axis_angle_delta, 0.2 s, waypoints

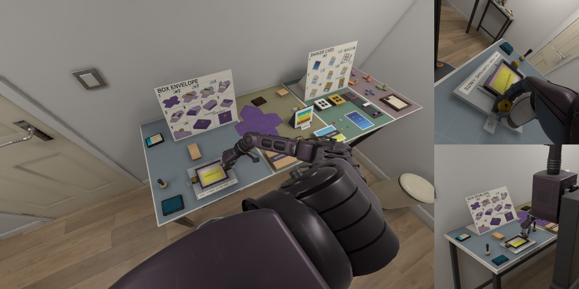R 354 -233 37, -1 -1 -100, 21 98 -1, 20, tips 13 25 104, 20 57 105, 5 57 105, -8 34 55, -18 32 50. Base. Head -29 57. Camera 114 -36 712, 47 -26 -84, -48 -88 0

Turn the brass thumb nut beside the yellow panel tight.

position: -0.2 0.0 0.1; rotation: 0.00 0.00 -1.00 27.5; gripper: 0.2; thumb: 0.4 3.2 -1.6; index: -0.2 -1.9 -0.7; middle: -0.1 -1.8 -0.8; ring: 0.0 0.0 -0.3; little: 0.0 0.0 -0.1
base: 0.0 0.0 0.0
